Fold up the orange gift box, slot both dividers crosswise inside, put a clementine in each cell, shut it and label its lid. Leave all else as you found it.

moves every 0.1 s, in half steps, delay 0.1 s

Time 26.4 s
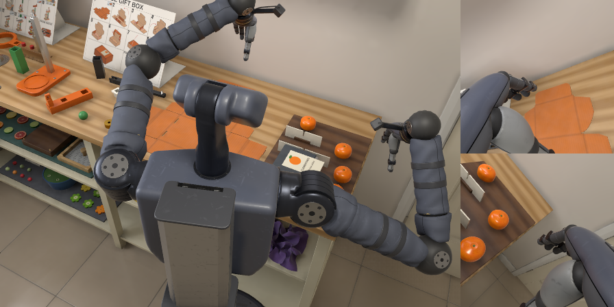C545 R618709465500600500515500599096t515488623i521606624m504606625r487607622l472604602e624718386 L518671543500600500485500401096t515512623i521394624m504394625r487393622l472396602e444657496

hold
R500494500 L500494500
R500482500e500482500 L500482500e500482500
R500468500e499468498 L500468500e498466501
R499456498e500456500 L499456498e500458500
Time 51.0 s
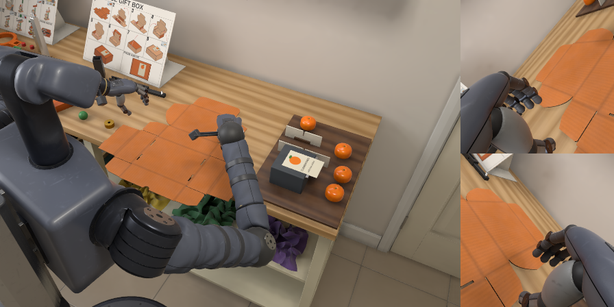C545 R499729501498595531495469595052t515513624i521580625m504580625r488581622l472582609e520715389 L423729539526595517420531449052t515487624i521420625m504420625r488419622l472417609e320681484

Re549436498
Re544434502
Re538434504
Re533432507
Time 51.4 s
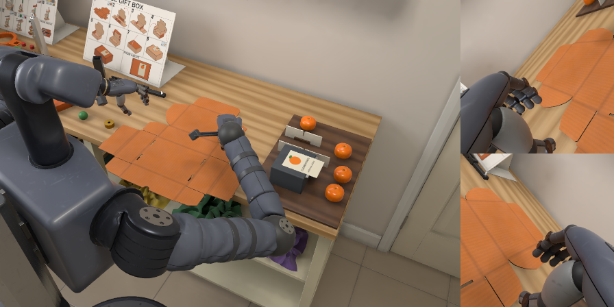C545 R499729501499595531495469595052t515513624i521580625m504580625r488581622l472582609e531701389 L423729539525595517420531449052t515487624i521420625m504420625r488419622l472417609e320681484

Re527430509
Re521430511
Re516432513
Re512432515
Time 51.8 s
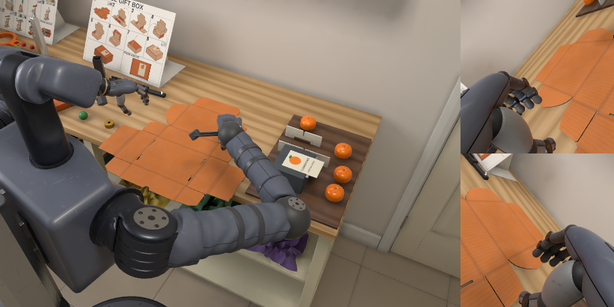C545 R499729501498595531495469595052t515513624i521580625m504580625r488581622l472582609e537686390 L423729539525595517420531449052t515487624i521420625m504420625r488419622l472417609e320681484

Re508430516
Re503432518
R500498500e498438518
Re497466510
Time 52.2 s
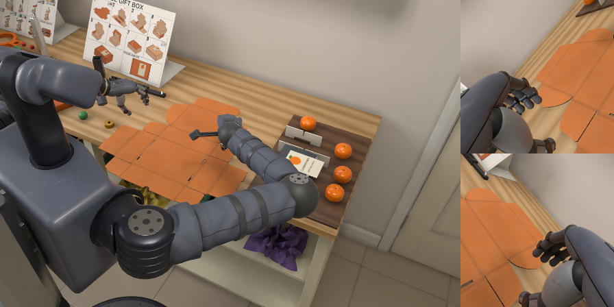C545 R499729501498595531495469595052t515513624i521580625m504580625r488581622l472582609e539671394 L423729539525595517420531449052t515487624i521420625m504420625r488419622l472417609e320681484

hold
hold
hold
hold
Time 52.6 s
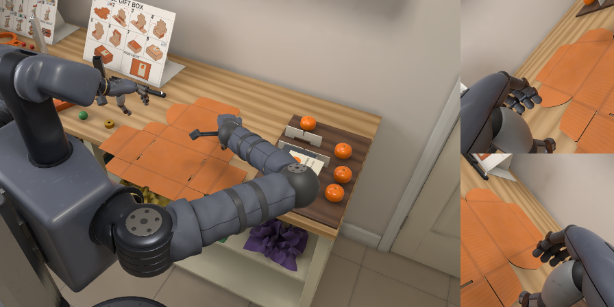C545 R499729501498595531495469595052t515513624i521580625m504580625r488581622l472582609e538667395 L423729539525595517420531449052t515487624i521420625m504420625r488419622l472417609e320681484

R485506456508504499500 L526510468498524511500e519530510
R472510410514508499500 L556522435493548522500e545560523
R471508393519508499500 L573520422494556524500
R470506396520508501500e514566409 L573520422495556526500
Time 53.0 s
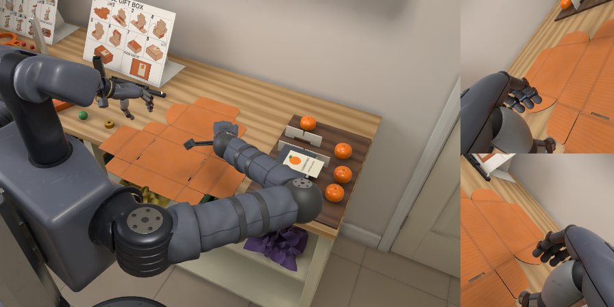C545 R495730491500594535498465593052t515513624i521580625m504580625r488581622l472582609e541675386 L429732532520597510410522463052t515487624i521420625m504420625r488419622l472417609e325687487

R467510399520508501500e505562412 L567528425493556526500
R465512400519508499500e498558413 L561538429494554524500
R467512397517508500500e491554411 L543562451496538517500
R467516397519508499500e484554410 L524580474498518507500
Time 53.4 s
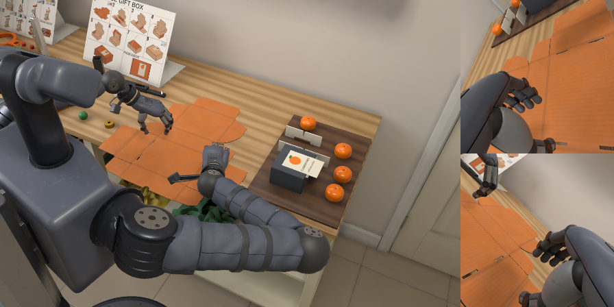C545 R489732469503587549503451587052t515513624i521580625m504580625r488581622l472582609e543689367 L443739515503600501400503504052t515487624i521420625m504420625r488419622l472417609e343701493

R466528402523508498500e472560410 L508568488499506503500
R463544411525510499500e463564416 L499542496
R462562425527512498500e453568435 L498518501
R458578441530512495500e445576457
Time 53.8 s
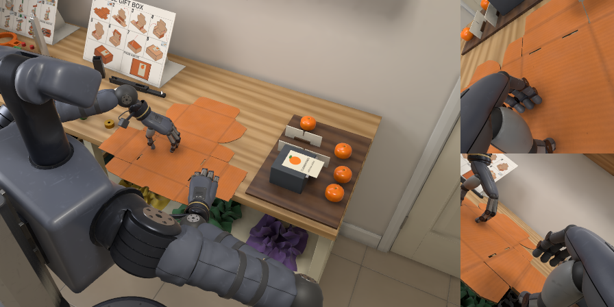C545 R482737448507577563509437577052t515513624i521580625m504580625r488581622l472582609e537702347 L447751511500600500401500513051t515487624i521420625m504420625r488419622l472417609e348707492

R449588473529514493500e432592496
R439588502528518494500e418600532 Li500499501
R436584523526520494500e406598550
R435580532523520493500e397588555
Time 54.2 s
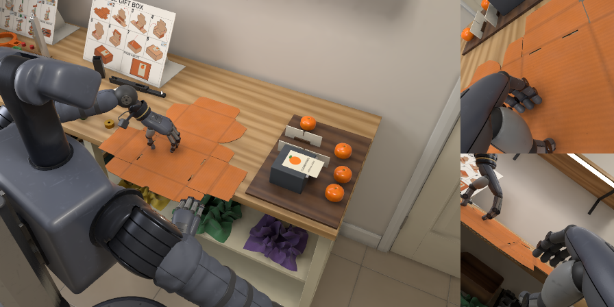C545 R471754441518561577514421559052t515513624i521580625m504580625r488581622l472582609e522721345 L447751511500600500401500513051t515487624i521421625m504420625r488419622l472417609e348707492

R433568539519518493500e398574557 Li500498500
R435552547513512495500 Lt501499500m500498500
R437530554506506498500
R440512560
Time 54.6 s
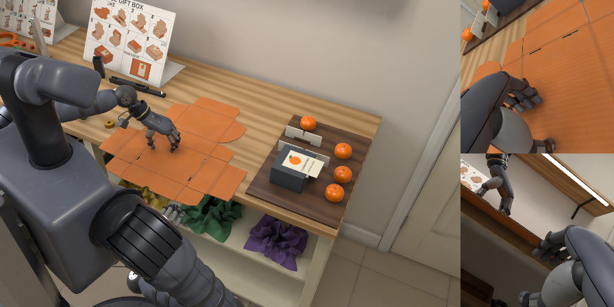C545 R457769450531547583517412544052t515513624i521580625m504580625r488581622l472582609e500737358 L447751511500600500401500513051t515487624i521420625m504420625r488419622l472417609e348707492

R440504562 Li500498501m500499501
R444502556
R466502535
Rm500501500
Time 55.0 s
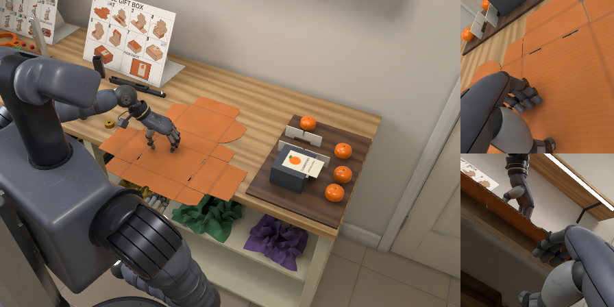C545 R443770462532547582517412544052t515513624i521580625m504579625r488581622l472582609e486742368 L447751511500600500401500513051t515487624i521420626m504420625r488419622l472417609e348707492

L498516501
Rm500502500 Lt501499501
R503496501e507498506 Li500497500
R500472500496500501500
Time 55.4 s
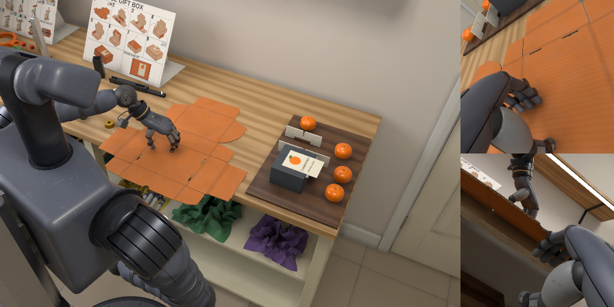C545 R442770463532547582517412544052t515513624i521580625m504579625r488581622l472582609e484742369 L447751511501600500401501513051t515487624i521420626m504420625r488419622l472417609e348707492

R499448498493500503500 Lt501500500m499498500
R500436500489500504500
R505432509483500507500m500504501
R510434520476500509500m500506501e517494504 Li501498500
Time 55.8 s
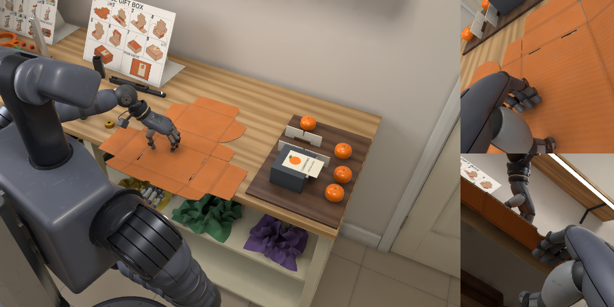C545 R442761463531552580518414548051t515513624i521580625m504577625r488581622l472582609e488741368 L447751512500600500401500513051t515486625i521419625m504419625r488419622l472417609e348707492

R515438528466500513500e511494517 Lt500501500
R519442538457500517500m500507500e503494531 Lm500500501
R523448543450498520500e497492548 Li501499500
R525460548445496519500m500508500e497486565 Lt499502500
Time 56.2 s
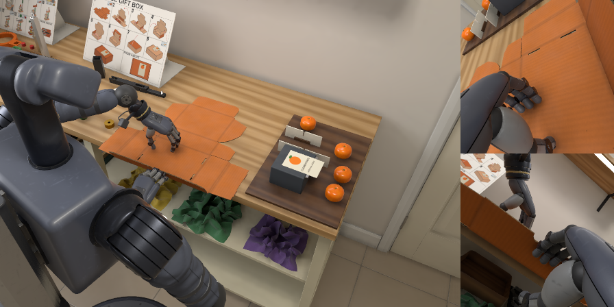C545 R445748468525573564526431568051t515513624i521580625m504578625r488581622l472582609e490740371 L447751512500600501401500513051t516486624i521419625m503419625r488419622l472417609e349707492

R528474549443494520500e497478576
R530486550445492519500 Lm501500500
R533496547448492516500m499505501 Lt499502500
R536500533454494514500 Li500501500
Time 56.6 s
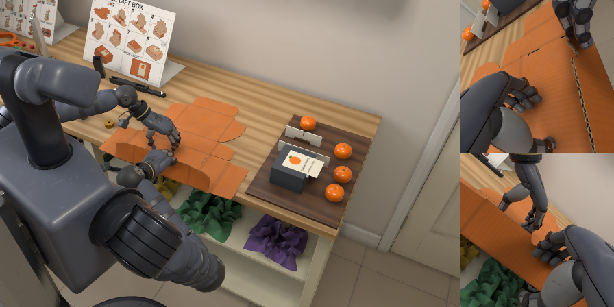C545 R450742476510595530530468590053t515513624i521580625m504582625r488581622l472582609e490736386 L447751512500600501401500513052t515486624i521418625m503419625r488419622l472417609e348707492

R533498517466498511500
R507502495500504500500m499505501 Lt499503501m501501501
R477508475534506489500
R463514459547502484500e508530426
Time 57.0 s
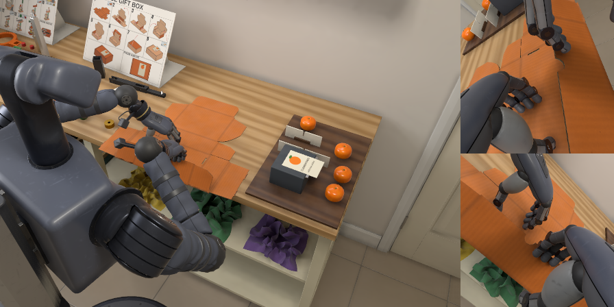C545 R454741479503599511530488595053t515513624i521580625m503582625r488581622l472582609e490732393 L447751512500600500401500513052t516486624i521419625m504419625r488419622l472417609e349707492

R461520449548498486500m500501501e514526420 Lt499503500i500501501
R465526443541490489500m501500500e522520414
R471528441531484492500e528510418 Li500501500
R483520462518488495500m501498500 Lt499503500
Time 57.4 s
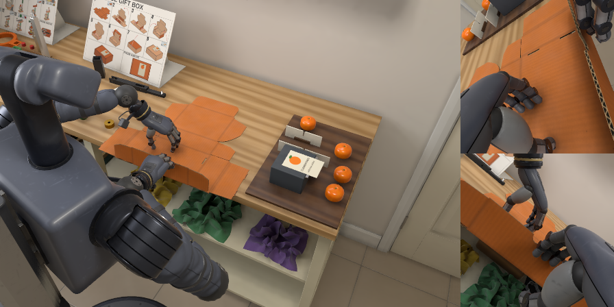C545 R447743470513589544525454585054t515513624i521580625m503584626r488581622l472582609e493738377 L447751511500600501401500513051t515486625i521420626m504420626r488419622l472417609e349707492

R493508488m500498500
R498504501500500500500m500498499
Rm500498499 Li499500500
hold
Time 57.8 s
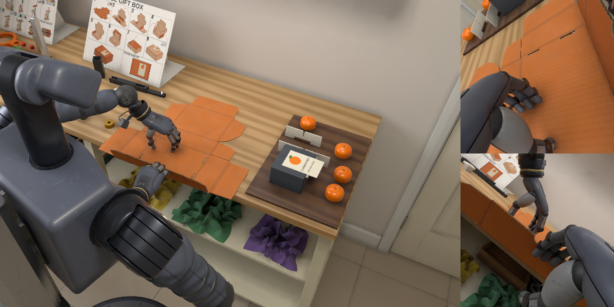C545 R444745465512585552519447582053t515513624i521580625m504581626r488581622l472582609e495738370 L447751511500600500401500513051t515487625i521420625m504420625r488419622l472417609e349707492

Lm500499501
Lt499503500
R501502504 Lm500499501
Lm500499500
Lt499504500
hold
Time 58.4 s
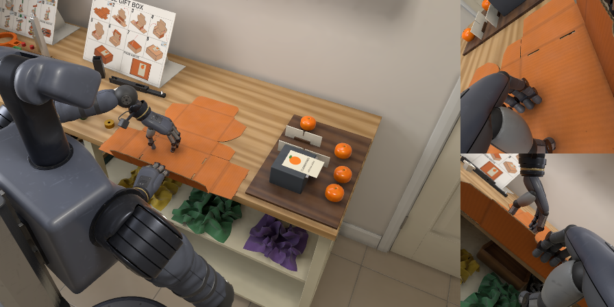C545 R444746465512585552519447582052t515513624i521580625m504580625r488581622l472582609e495738370 L447751511500600501401500513051t515486624i520420625m504420625r488419622l472417609e349707492

hold
R527530477509510496500t500494500i500506500m499508501r500506500l501504501 Li501501500
R555556449520518490500m499509501e521500417
R567560440522518489500m500506500e531490413 Lt499504500
R576550447516516492500m500501500l500503500e536482426
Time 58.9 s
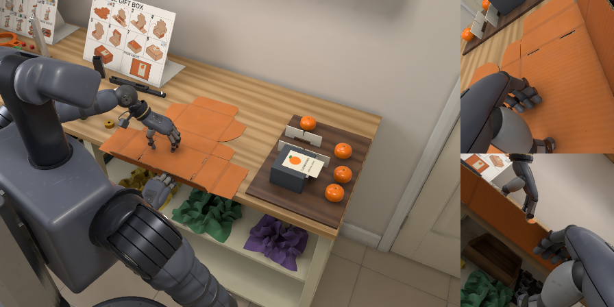C545 R453753458521579558524438575063t515508624i521585625m503587626r488586622l473587610e497738361 L447751511500600500401500513052t515486624i521420625m504420625r488419622l472417609e349707492

R587532460509510496500m500499500e551470437 Lm500498501
R597514473m500499500e566458449
R588500496499498509500e567454468
R569492516497494520500e559456486 Lm499498501
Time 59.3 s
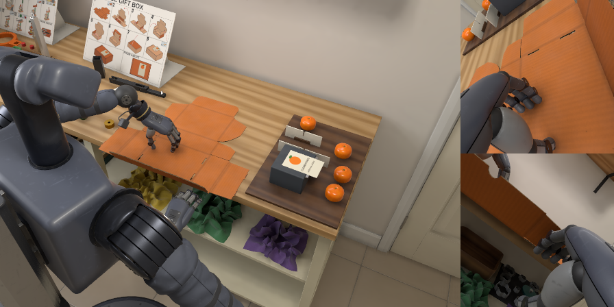C545 R472758450525575562527433570064t515507624i521586625m504587626r488587622l472589609e509732346 L447751511500600500401500513052t515487624i521420625m504420625r488419622l472417609e349707492

R550486534496492527500
R536480544494490534500
R524478551493486537500
R512476553491484538500 Lt500504500
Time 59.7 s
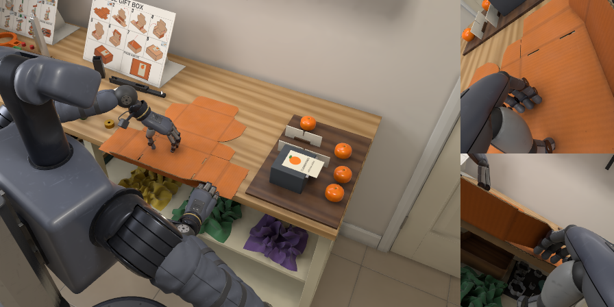C545 R482755457503580560536443574064t515507624i521586625m504587626r488587622l472589609e520723346 L447751511500600500401500513052t515487624i521420625m504420625r488419622l472417609e348707492

R498470550486486531500i500501500e542462552
R483466545482488520500i500502500
R470464538478492504500
R460464530473496491500
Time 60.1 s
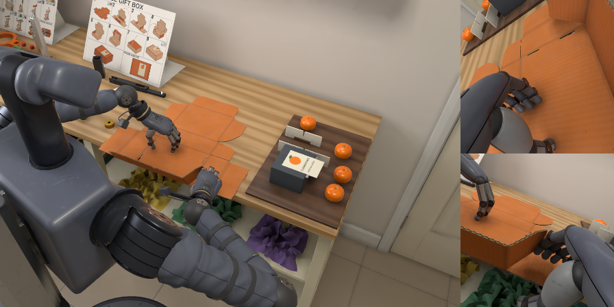C545 R480748467482585550538459583064t515507624i521585625m504587626r488587622l472589609e528715357 L447751511501600500401501513052t515487624i521420625m504420625r488419622l472417609e348707492

R451468523467502481500i501502500 Lt500503501
R444472517464506473500e473490629 Lm500497501
R440482511466508468500e452494630
R442490505472510468500e438500616
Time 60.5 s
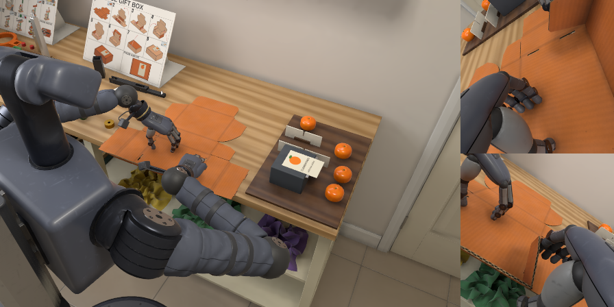C545 R469742471497596528535474590065t515507624i521587625m504587626r488587622l472589609e526712380 L447751511500600501401500513052t515487625i521420625m504420625r488419622l472417609e348707492

R462494502483508479500
hold
Lt500504500
Ri500499500
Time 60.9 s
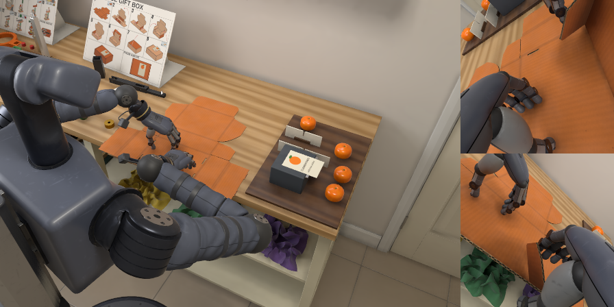C545 R463741470510598518536479591065t515507624i521588625m504587626r488587622l472589609e518712397 L447751511500600501401500513051t515486625i521420625m504419625r488419622l472417609e349707492

hold
R499502503t500505500i500501500m500495500r500495500l500496500
R498502505498502501500
R498502507496502501500t500505500i500501500m500495500r500495500l500496500
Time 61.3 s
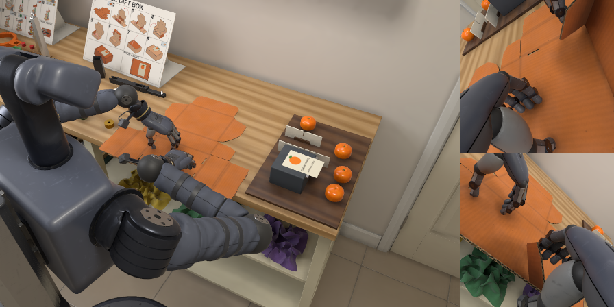C545 R463741470510598518536480591062t515510624i521589625m504584626r488584622l473586610e518712396 L447751511500600501401500513052t515487625i521420625m504420625r488419622l472417609e349707492

R498502507t500504500m500495500r500495500l500496500 Li500500501
R498502507499502503500t500504500m500495500r500495500l500496500
R498502507497502503500t500504500m500494500r500495500l500496500
R498502507t500504500m500494500r500495500l500496500 Li499499500
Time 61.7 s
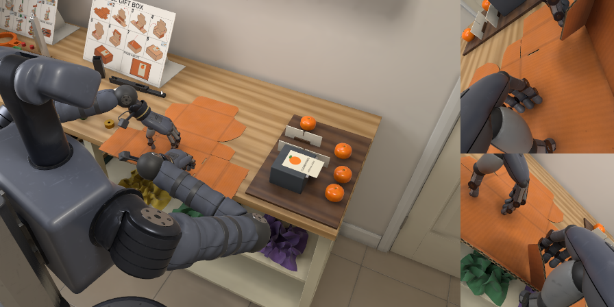C545 R463741471509598516538482591054t515515624i521589625m504578626r488578622l473581609e517713397 L447751511501600500401501513052t515487625i521420626m504419626r488419622l472417609e348707492

R498500507496502501500t500504500m500494500r500495500l500496500
R498500507496502501500t500504500m500494500r500495500l500496500
R498502507496502501500t500504500m500494500r500495500l500496500
R498502507t500504500m500494500r500495500l500496500 Lt501502500
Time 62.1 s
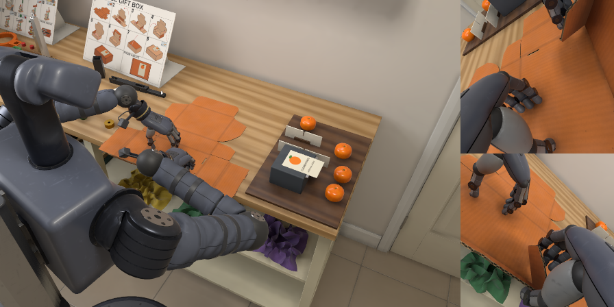C545 R462741472508599514539484591046t515519625i521589625m504570626r488571622l473576609e516713399 L447751511501600500401500513052t515487625i521420626m504419625r488419622l472417609e348707492

R498502507497500503500t500499500m500494500r500495500l500496500
R498502507497500503500t500504499i500498500m500498499r500504500l500501500
R498502507496502501500t501517496i500491500m500497498 Li500499499
R498502507496502501500t503528492i499485500m501495497
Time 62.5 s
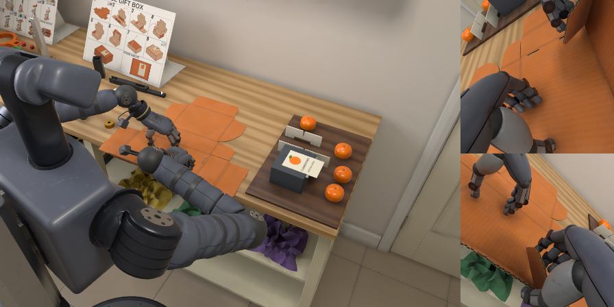C545 R462741473506599512540487591041t515521624i521588625m504566626r488570622l472573609e515713400 L447751511501600500401501513053t515487624i521420626m504419625r488419622l472417609e348707492

R498500507t503527491i499485499m501492496
R498500507499502503500t502512497m500490497r500499500l500499500 Lm500499500
R498500507497502503500t500498502i500499499m500490498r500493500l500493500 Lt501501500i500500501
R498500507496502501500i501501500m500492499r500492500l500492500
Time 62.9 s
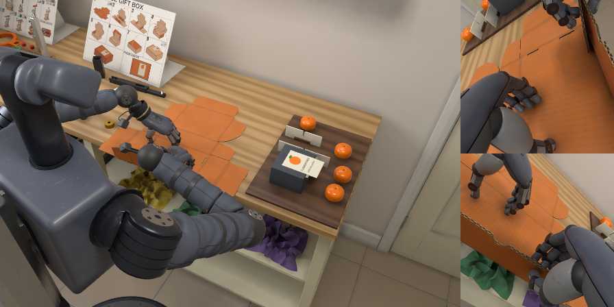C545 R462741474505599510541489590009t516542619i520571625m504560623r488572622l472574609e514713401 L447751511500600501401500513053t515487624i521419625m504419625r488419622l472417609e349707492

R498502507496502501500t500498502m500493499r500493500l500493500
R498504507t500503500i500499500m500496500 Lm500500501
R498502507496502501500t501506499i500498500r500497500l500498500 Li500501500
R498502507t502510497i500497500m500497500l500498500
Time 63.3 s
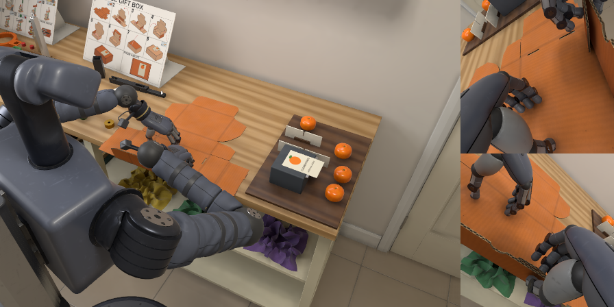C545 R461741475504600507543492590013t515536623i521572625m504555624r488564622l472566609e513713402 L447751511500600500401500513053t515488624i521419625m504419625r488419622l472417609e348707492

Rt502513495i500496499m501495498 Lt501500500
Rt503515494i500495499m501494497
Rt503516494i500495499m501492497
Rt504518493i500495499m500491496 Lt501499500m500500501
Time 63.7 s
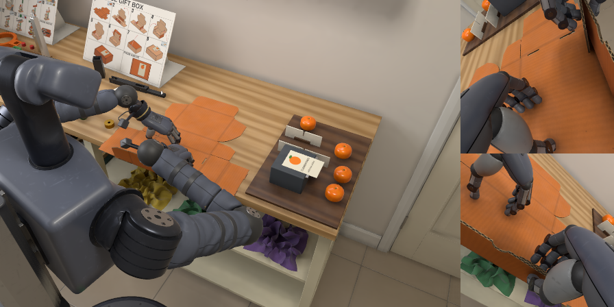C545 R461741475503600506543493590008t515539622i521567624m504556625r488562622l472564609e512713402 L447751511501600500401501513053t515488624i521420625m504419625r488419622l472417609e348707492

Rt503514494m500492496
R500502504499500503500t501504498i500501500m500497498
R501502508t500498500i500504501m501500500r500501500l500501500
R502502510498500501500t500497500i500506501m501502500r500503500l500503500 Lt501498501
